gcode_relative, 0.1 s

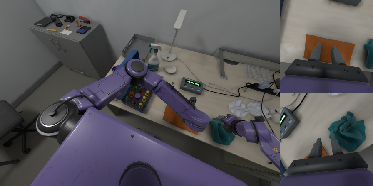R 425 -377 119, 46 -5 -89, -46 -87 -19, 32. L 384 -156 104, 46 1 -89, 4 -100 0, 36. Base. Head 25 62. Camera 108 27 697, 43 20 -88, 42 -91 0

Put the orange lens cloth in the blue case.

T1 G91 G1 X-2.2 Y-3.5 Z1.3 A1.5 B2.4 C-2.7 S31.7
T2 G91 G1 X-1.4 Y-1.9 Z-0.9 A0.2 B1.8 C-0.2 S35.6
